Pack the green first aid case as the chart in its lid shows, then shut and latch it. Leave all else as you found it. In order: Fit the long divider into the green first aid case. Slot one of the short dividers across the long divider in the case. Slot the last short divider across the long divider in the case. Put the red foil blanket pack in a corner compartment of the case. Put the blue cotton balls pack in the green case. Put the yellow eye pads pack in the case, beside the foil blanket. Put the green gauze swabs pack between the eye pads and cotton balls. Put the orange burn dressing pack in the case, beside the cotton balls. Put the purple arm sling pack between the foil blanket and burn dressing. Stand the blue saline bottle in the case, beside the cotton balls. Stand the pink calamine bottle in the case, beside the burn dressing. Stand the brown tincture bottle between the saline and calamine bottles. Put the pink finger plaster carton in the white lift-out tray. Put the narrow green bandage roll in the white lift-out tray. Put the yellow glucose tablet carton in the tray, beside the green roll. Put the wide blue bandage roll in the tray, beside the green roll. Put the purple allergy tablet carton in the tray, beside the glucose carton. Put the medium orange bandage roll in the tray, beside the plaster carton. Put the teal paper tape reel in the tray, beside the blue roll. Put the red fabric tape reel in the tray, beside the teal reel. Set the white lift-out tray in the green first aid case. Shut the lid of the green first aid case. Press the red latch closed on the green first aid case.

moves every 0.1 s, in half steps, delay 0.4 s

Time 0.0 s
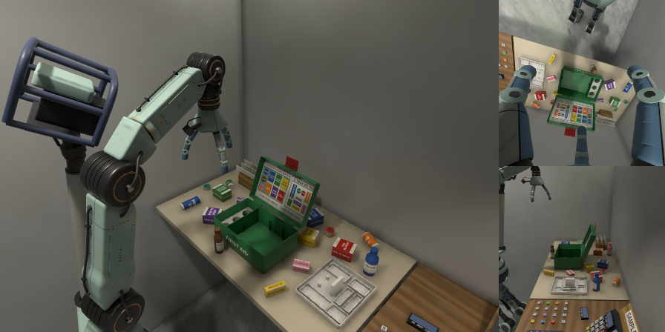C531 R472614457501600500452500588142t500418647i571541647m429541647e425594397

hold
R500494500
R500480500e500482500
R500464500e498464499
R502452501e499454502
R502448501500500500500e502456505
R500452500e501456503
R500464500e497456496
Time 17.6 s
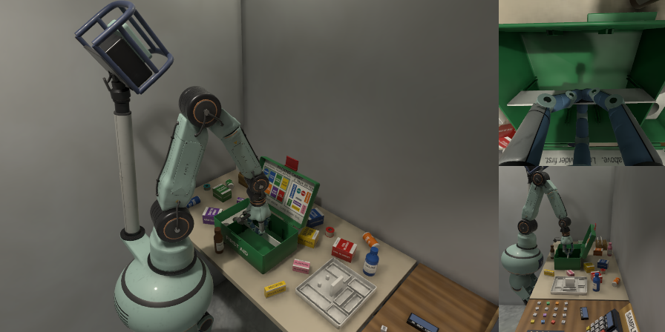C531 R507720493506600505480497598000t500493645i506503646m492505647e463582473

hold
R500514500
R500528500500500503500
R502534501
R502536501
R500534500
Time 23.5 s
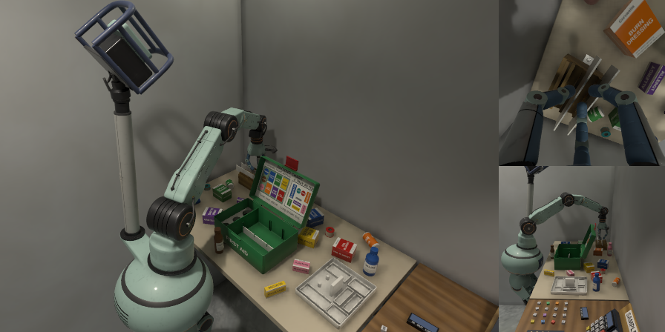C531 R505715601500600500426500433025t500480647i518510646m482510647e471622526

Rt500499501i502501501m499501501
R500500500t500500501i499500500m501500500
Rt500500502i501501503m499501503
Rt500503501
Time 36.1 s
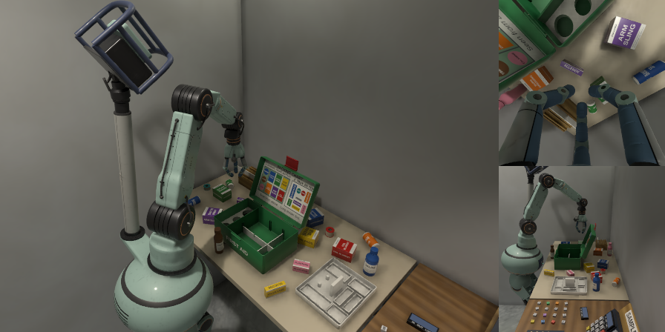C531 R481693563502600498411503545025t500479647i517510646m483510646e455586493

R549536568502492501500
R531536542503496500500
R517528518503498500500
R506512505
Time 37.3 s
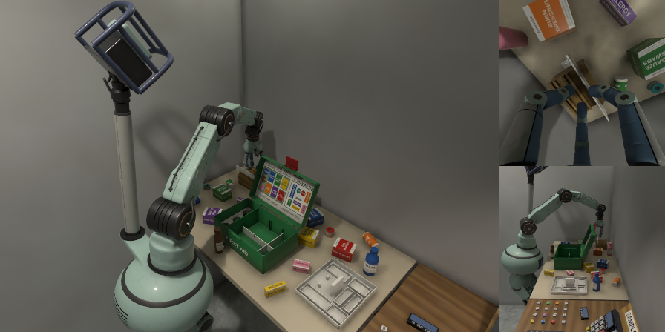C531 R500707597500600500405500531025t500479647i517510646m483510646e468614522

R502540497498498499500
R501540498t500501499
R500536500t500505498i496497498m505497498
R498530499t500503500i498499500m502499500
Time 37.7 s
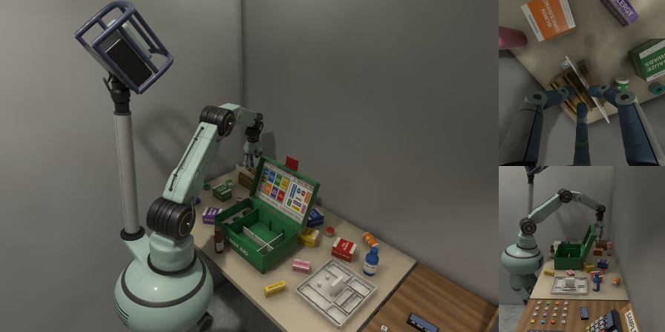C531 R500710596500600500405500530025t500479647i517510646m483510646e468615522

R500516500t500504499i496497498m505497498
R500506500t500507497i491495496m509495496
Rt500501500i499499500m502499500
Rt500502501i500500502m501500502
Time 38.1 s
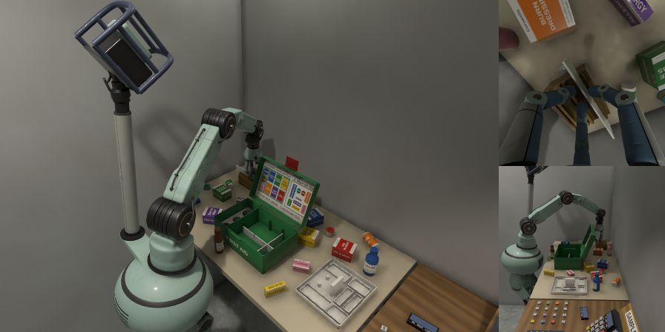C531 R501718596500600499404500529019t500482646i515509645m485509646e469618524

Rt500500502i505503503m499501503
Rt500503501m501499502
Rt500504501i503502501m503498501
Rt500504500m504497500
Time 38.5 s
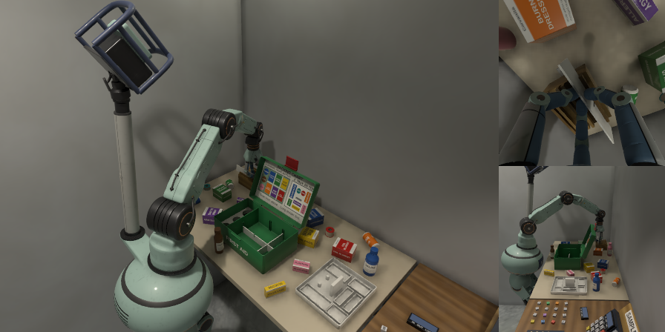C531 R501719596500600499404500529010t500486645i511506644m490506644e469618525

Rt500505500m505497499
Rt500505500m505497499
Rt500505500m504498500
Rt500502498i496498498m504498498
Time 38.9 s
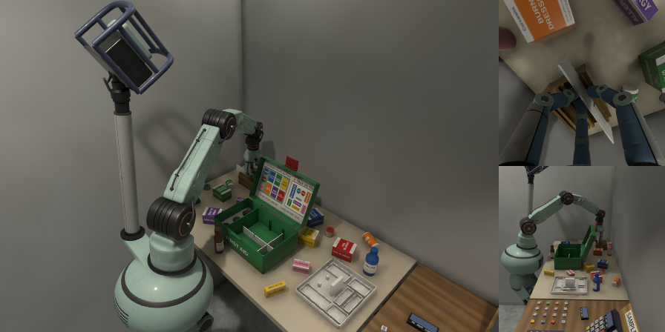C531 R501719596500600499404500529011t500489647i515509647m490506647e469618525

Rt500504498i494496498m506496497
Rt500504498i494496498
hold
Rt500506497i495497498m507495496
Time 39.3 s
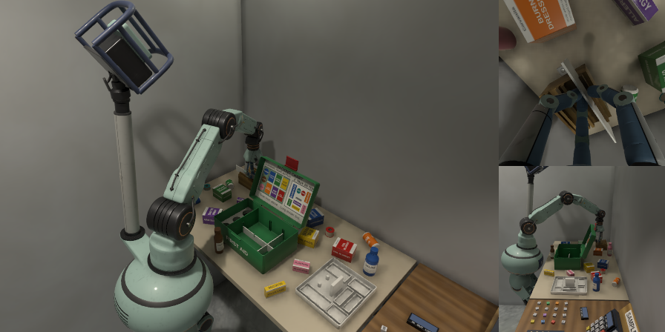C531 R501719596500600499404500529006t500493647i515509646m494505648e469618524

Rt500510495i490494495m513492492
Rt500512493i487492492m516490489
R500496500t500512493
R500478497
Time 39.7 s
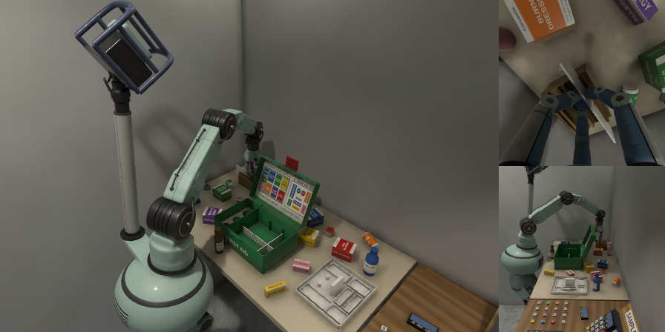C531 R501719596500600499404500529002t500493647i512507646m494504647e469618524

R496458489500504500500i488493493
R487450462500520500500
R479454433500536500500
R473458408500550500500
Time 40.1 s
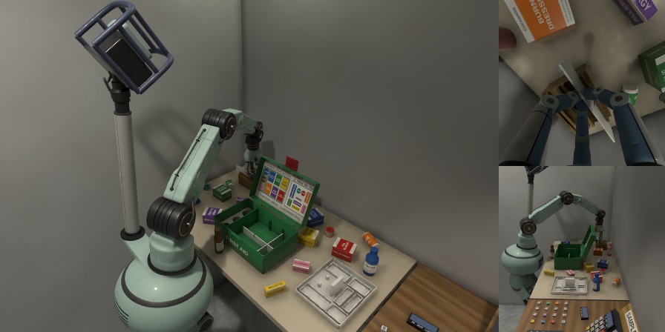C531 R501718596500600499404500530000t500494646i510506645m495504647e469618524

R470460396500558500500
R467460386499562502500
R465462385497562500500
R465460385497562500500
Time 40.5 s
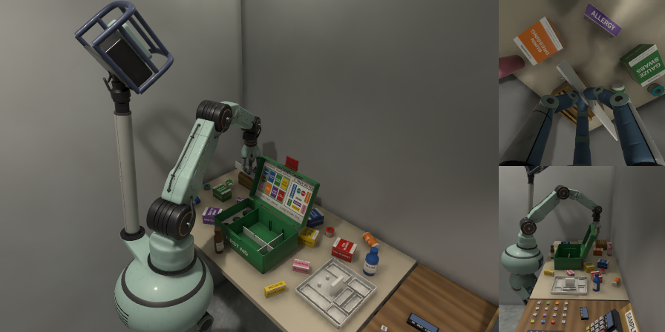C531 R496707583500600500415500552000t500494646i510506645m495504647e465603512

R466460387499560502500
R466462387498562503500
R467462389496562502500
R470464386496562502500
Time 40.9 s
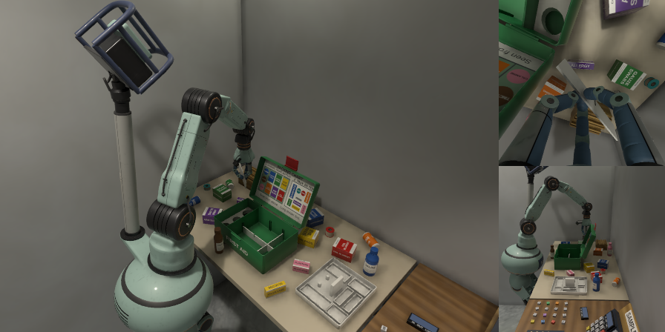C531 R489698558500600500447500585000t500494646i510506645m495504647e458587492

R475472385497564500500
R495492385497570500500
R517516387496574502500
R540544399496572502500
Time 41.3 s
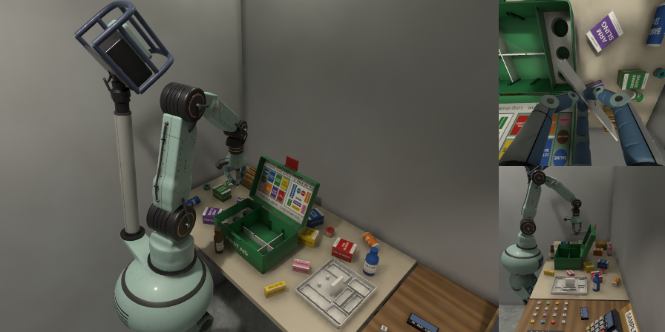C531 R481690532499600500492500600000t500494646i510506645m495504647e447578469

R555562419496564499500
R555566436496554499500
R545566452496542499500
R529560469498524499500
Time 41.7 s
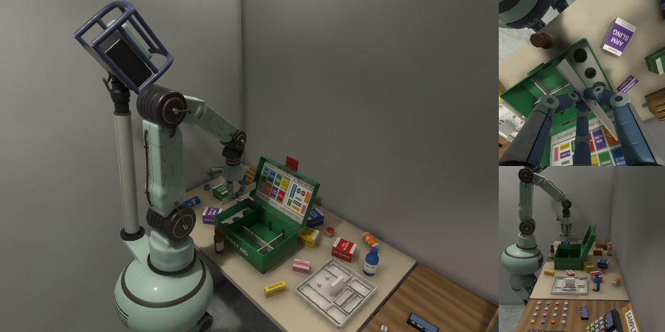C531 R483691511498600500539501592000t500494646i510506645m495504647e440576458

R514546488498508499500
R502526497498502499500
R500510500
hold
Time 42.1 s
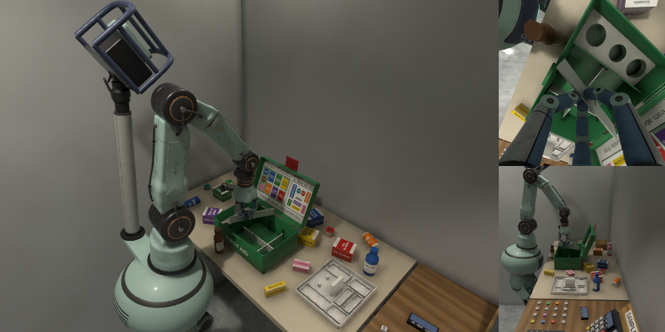C531 R493706498498600499569503572000t500494646i510506645m495504647e446577465

hold
hold
hold
hold
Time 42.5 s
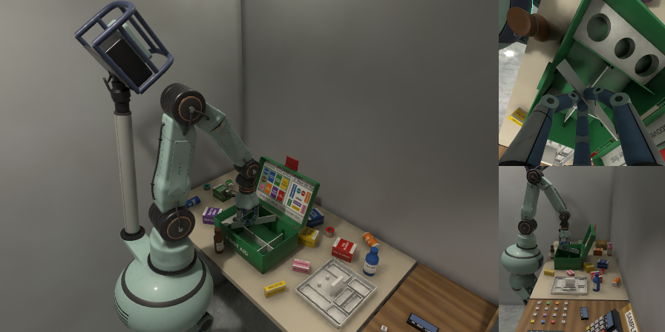C531 R494710497498600498571502571000t500494646i510506645m495504647e452578468

R500512500498502496500
R502522501498500493500
R504520498499484494500
R506512492500470497500
R506508489500462500500
R506506489500462500500
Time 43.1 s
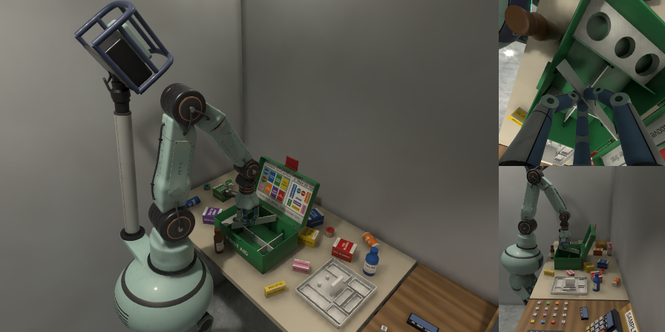C531 R494712497500600498571502570000t500494646i510506645m495504647e453579470

R506506492500462500500
R505506494500466500500
R504504495500480500500
hold
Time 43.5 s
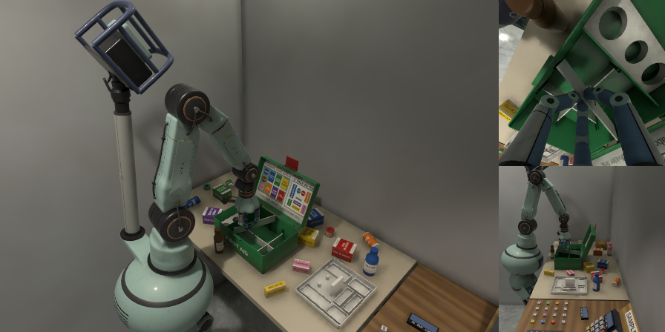C531 R495715495502600498553501585000t500494646i510506645m495504647e455579470

hold
hold
hold
hold
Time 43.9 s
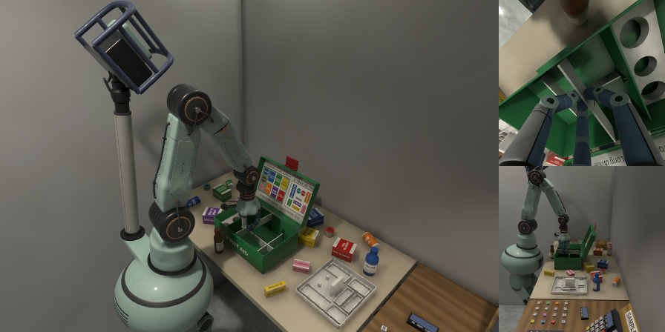C531 R496716494503600498535501593000t500494646i510506645m495504647e455579470

hold
R500502500492496494500
R500502500486494489500
R499502502489496491500
R500500500
hold
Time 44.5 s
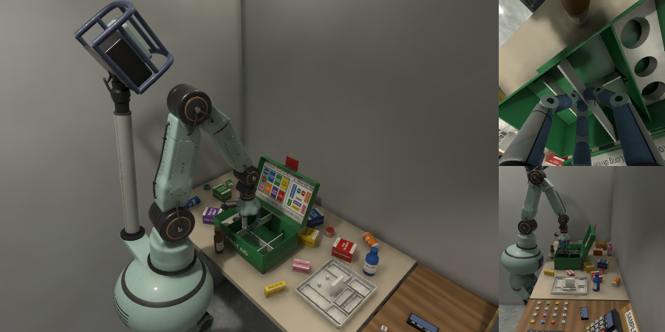C531 R496716494504600496534502594000t500494646i510506645m495504647e455579471

hold
hold
hold
hold
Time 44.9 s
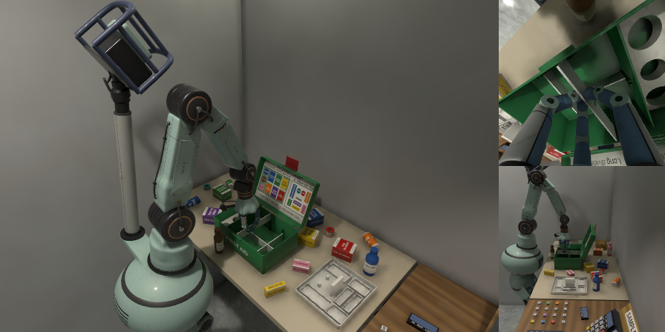C531 R496716494508599491533506594000t500494646i510506645m495504647e455579472

R500506500504502498500
R500514500505504496500
R498518499
R499518502
R499512502
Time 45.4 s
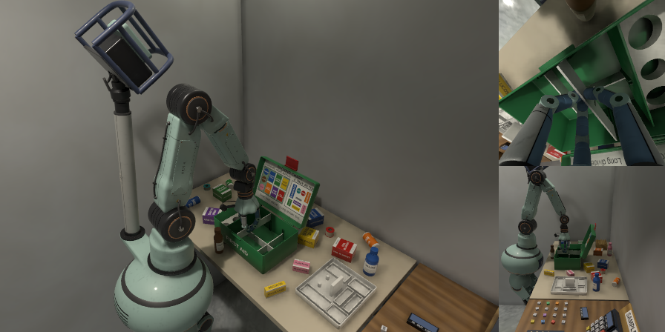C531 R496717494509599492533504594000t500494646i510506645m495504647e455580472

R500504500
hold
hold
hold
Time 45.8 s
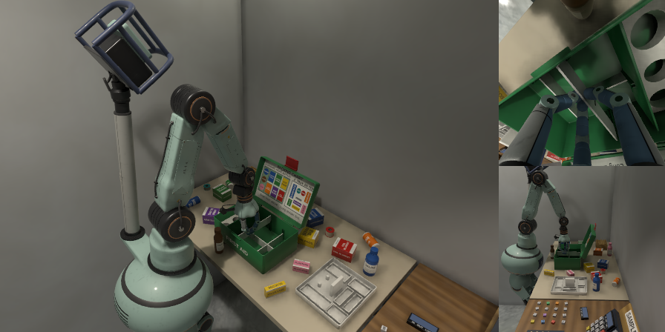C531 R496720494509599493534503594000t500494646i510506645m495504647e457580473

R500516500
R500530500
R502536501
R503536500
R503534500
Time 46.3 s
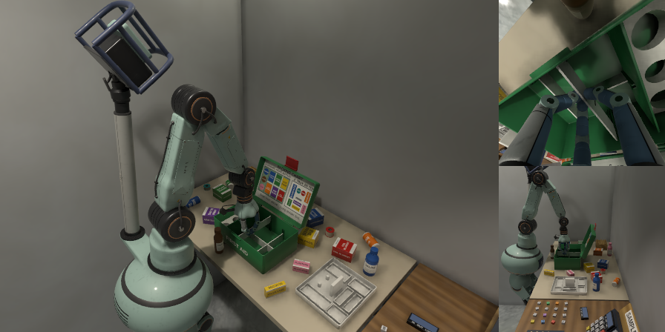C531 R496720494510599493534503594000t500494646i510506645m495504647e458581474

R500530500
R500516500
hold
R500500500
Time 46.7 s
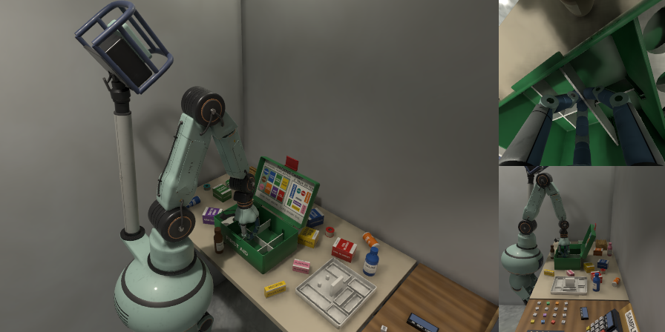C531 R496728494509599493534503594000t500494646i511505645m495504647e465584479

hold
hold
Rt500506496i491496496m509493493
Rt500497499i498500500m499499498
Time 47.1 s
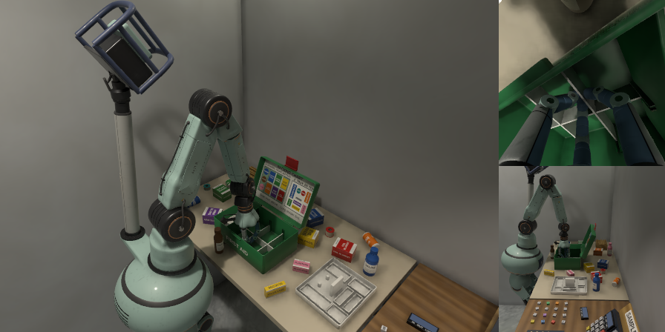C531 R496732494509599493534503594000t500494646i511505645m495504647e468586482

Rt500491500i503502501m492503499
Rt500491500i503503501m492504500
Rt500493501i503503501m493504501
hold
Ri500500501
hold
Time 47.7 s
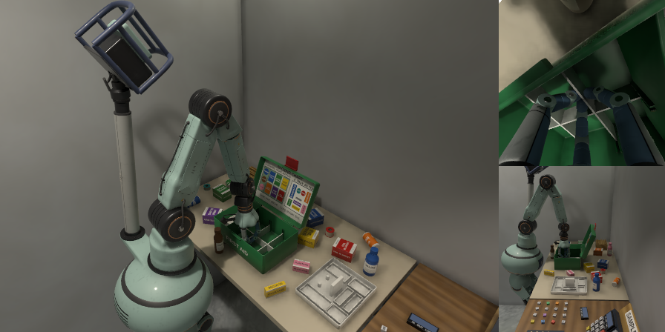C531 R496732494509599493534503594007t500489646i512506646m492505645e468586482

hold
R503476500
R506450495502504501500t500495500i505503500m494504501
R521438476505522506500t500483500i515509500m484509500
R539438459512542514500t500477500i525514500m475515500
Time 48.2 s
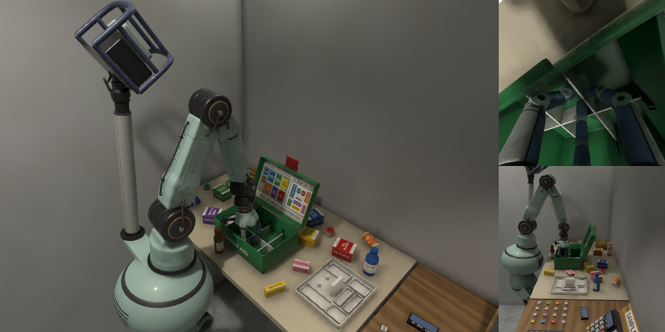C531 R496732494509599493534503594016t500484647i514508647m487507646e468586482

R552440449515552519500t500471500i526515500m474515500
R559444447514558521500
R566450450510560523500
R575456452508560526500i504502499
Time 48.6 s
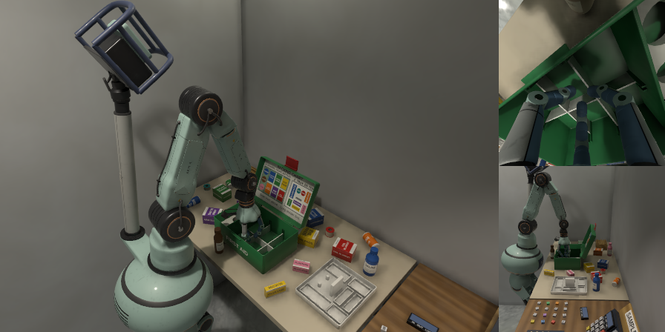C531 R498723491507600494541502591027t500478647i518511647m481511647e462582475

R585470462504546521500
R594482474500528513500
R597494486501512506500
R598504498
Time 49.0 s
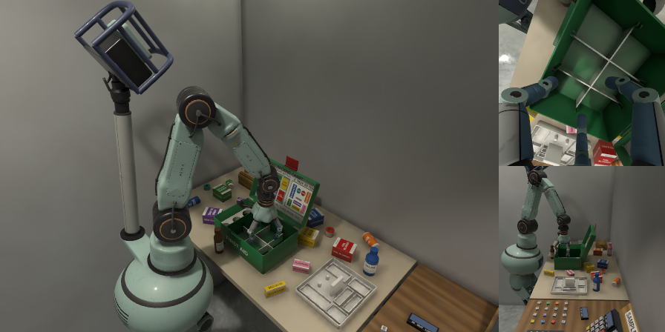C531 R513709479489599507579504561084t500450647i543525647m456525647e465581466

R598512505
R598514508
R597514509
R597514509
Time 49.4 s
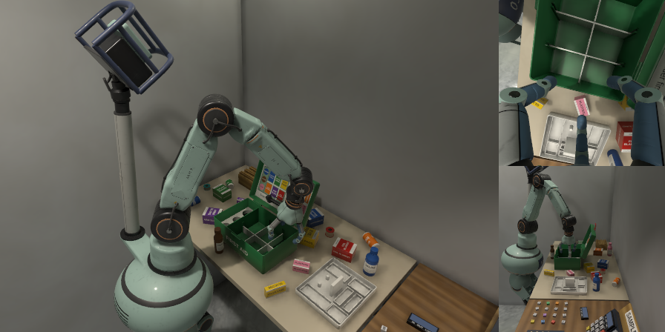C531 R533705474482598512588511546086t500449647i544525646m456525647e480588465

R598516510
R597516509
R597514509
R597514509
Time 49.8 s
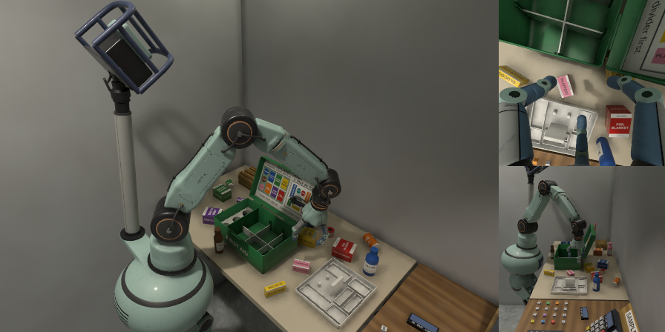C531 R552708475482598511588511546086t500449647i544525646m456526647e492596466

R595514508
R589514509
R564520506
R536526505
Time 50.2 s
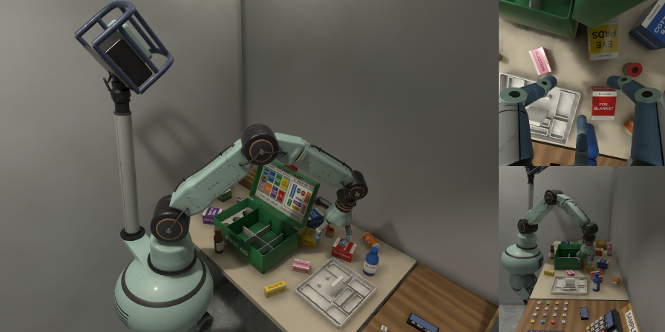C531 R576711477482598511588511546086t500449647i544525646m456526647e511616466

R516518505
hold
hold
hold
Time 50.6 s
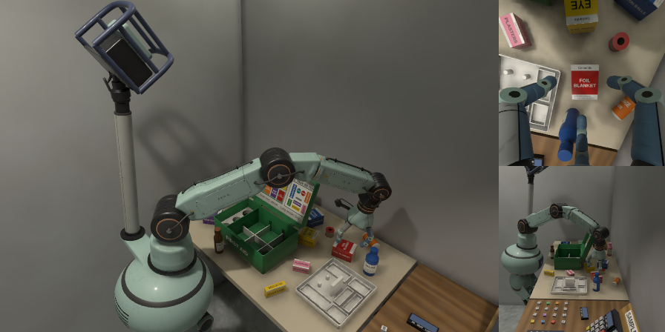C531 R592716479482598511588511546086t500449647i544525646m456526647e520633466

hold
R494514501
R490530503
R488538503
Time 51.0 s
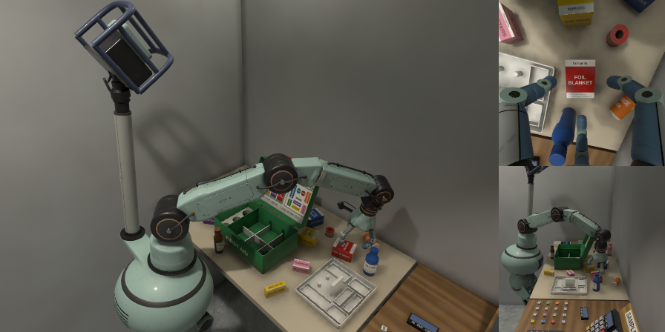C531 R594717479482598511588511546086t500449647i544525646m456526647e521634466

R489540504498500499500i499500500
R492536504t500504500i495497500m505497500
R495530504t500503500i498499500m502499500
R496518502t500504500i496497500m504497500
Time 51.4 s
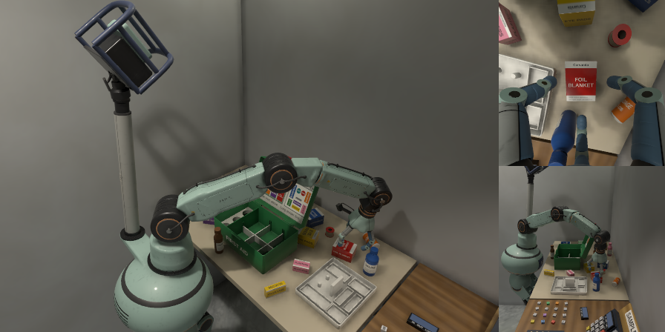C531 R593720479482598511588510546086t500449647i544525646m456526647e520634466

R500506500t500500499i501500500m500500499
hold
Rt500505500i496498500m504498500
Rt500505500
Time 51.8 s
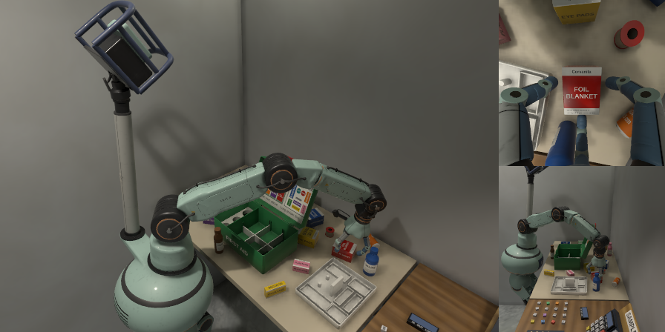C531 R591728480483598511588510546080t500452647i541524646m458524647e521635467

hold
Rt500505500i496498500m504498500
Ri496498500m505497500
Rt500505500i496498500
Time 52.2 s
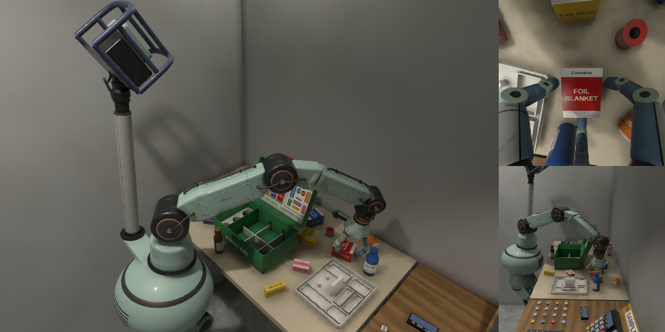C531 R591729480483598511588510546073t500456646i539522647m461522647e521635467

Rt500499500i501500500m505497500
Rt500503499i496497499m504498499
Rt500507499i491494498m508496498
Ri490494498
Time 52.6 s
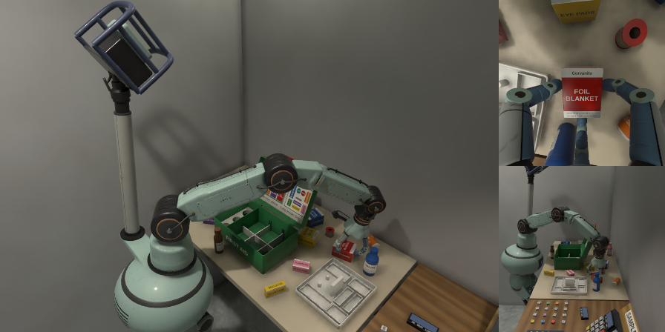C531 R591729480483598511588510546066t500459647i536521647m465520647e521635467

Rt500508499i490494498m506496498
hold
Ri491493498
Ri492493498
hold
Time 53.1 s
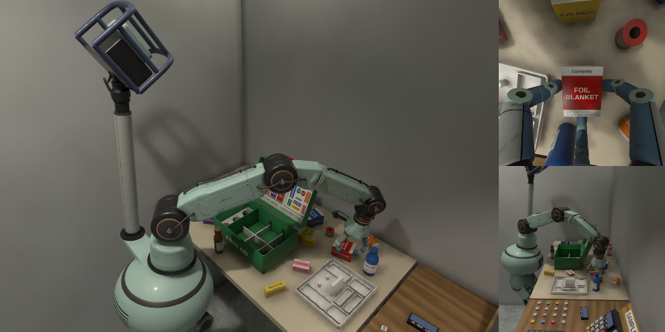C531 R591729480483598511588510546062t500460647i535521646m468519646e521635467

R500496500
R502478497
R499456492500498500500
R478442486498486496500
R452434480493472492500
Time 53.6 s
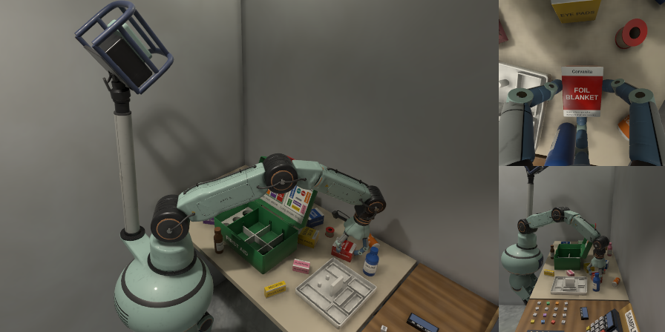C531 R591729480483598511588510546062t500461647i534521646m467518646e521635467

R428428475489462491500
R414424471487456490500i492492498m507497499
R404428471485450491500
R397434476482448494500
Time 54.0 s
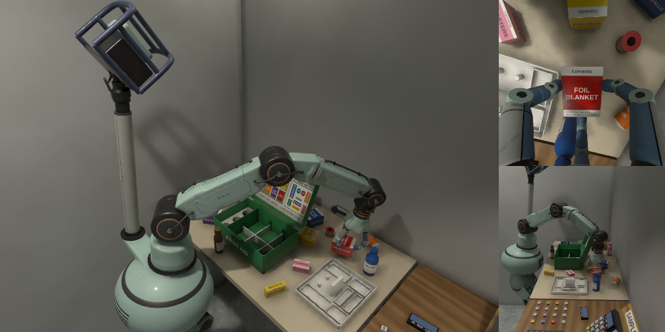C531 R586717477485599507583509555062t500461647i534521646m467518646e515622467

R391446487481448495500
R384458496480448497500
R380476508480450500500
R381490517479450501500
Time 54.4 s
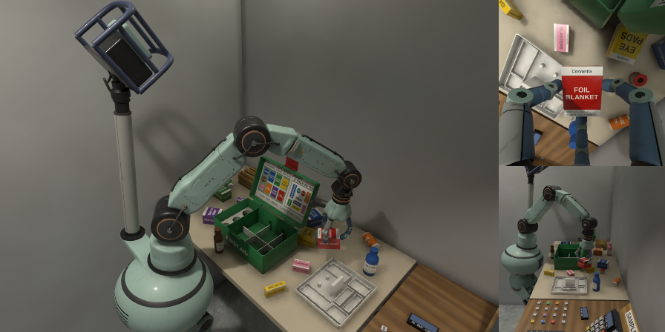C531 R569703472492600494563510577062t500460647i535520646m468519646e499603468

R378498524478450503500
R380504528478454506500
R390508528479458507500i492493498m505497499
R402508525481464508500
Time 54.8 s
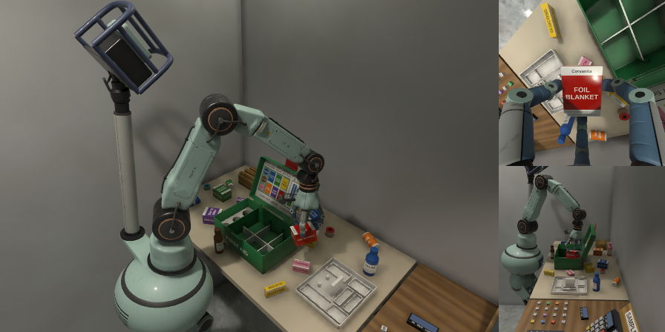C531 R540695472502597476525523594062t500460647i535520646m468519646e470584470

R424506520484472508500
R446504514489480507500
R472502506495490504500
R493500502
